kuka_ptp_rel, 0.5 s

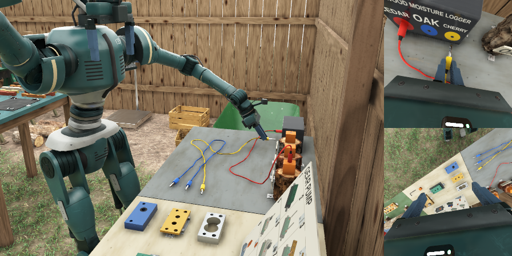R joints 142 44 -106 101 -50 104 -123, 371 -198 501, 0 0 -100, 0 100 0, 110. L joints 20 70 -41 83 -131 39 40, 496 538 53, 54 18 -82, 32 -95 0, 12. Torso joints 467. Base. Camera 1039 -828 626, -53 78 -35, 83 56 -1

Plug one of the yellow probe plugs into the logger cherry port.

L: PTP_REL {A1 5.19, A2 -4.71, A3 -0.49, A4 -7.57, A5 3.11, A6 0.95, A7 -8.02}
L: GRIP(0.0)
